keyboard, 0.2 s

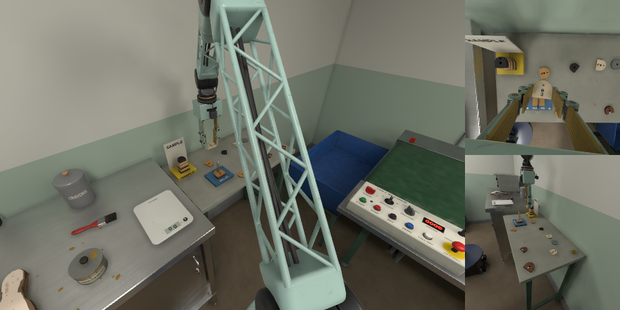R -120 595 903, -1 100 3, 82 -1 57, 54. Camera 779, 0 60 80, 100 0 0

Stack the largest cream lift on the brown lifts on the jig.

> d24 s38 q4 x8
